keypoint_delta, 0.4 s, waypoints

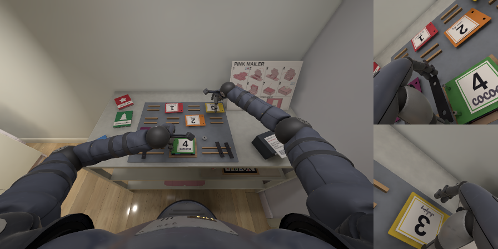R 183 563 607, 0 100 1, 0 -1 100, 96, tips 15 -9 124, 24 102 125, 6 102 125, -10 40 66, -21 39 60. L -74 525 315, 0 100 1, 0 1 -100, 87, tips 15 3 125, 24 -98 125, 6 -98 125, -10 -41 59, -21 -40 54. Base. Head 0 52. Camera 615, 0 79 61, 100 0 0

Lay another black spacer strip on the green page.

R500500500500500505500500496t500501500i500500500m500499500r500500499l500500500 L507516499500499516498500486t500494501i500503501m500503501r500500500l500501501 B500500500 E500499
